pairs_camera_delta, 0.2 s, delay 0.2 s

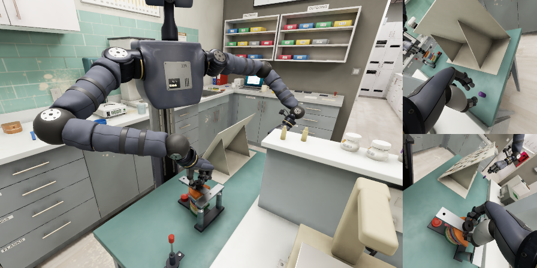R -14 180 683, -1 92 39, 66 -29 70, 22, tips 14 27 124, 24 65 125, 6 65 124, -10 40 58, -21 40 53. L 409 66 1073, -1 92 40, 97 -9 23, 23, tips 15 -28 124, 24 -66 126, 6 -66 125, -10 -40 66, -21 -39 59. Base. Camera 566, 1 -92 -39

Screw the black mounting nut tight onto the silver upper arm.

R: position x=+2 y=-2 z=+0 rotation rx=-0.3 ry=+41.3 rz=+17.0 grip=-15 thumb thumb_x=+2 thumb_y=+11 thumb_z=-3 index index_x=-1 index_y=-7 index_z=-2 middle middle_x=+0 middle_y=-4 middle_z=-2 ring ring_x=+0 ring_y=+1 ring_z=-2 little little_x=+0 little_y=+1 little_z=-2 | L: position x=+0 y=+0 z=+0 grip=-1 thumb thumb_x=+0 thumb_y=+0 thumb_z=+0 middle middle_x=+0 middle_y=+0 middle_z=+0 ring ring_x=+0 ring_y=+0 ring_z=+0 little little_x=+0 little_y=+0 little_z=-1
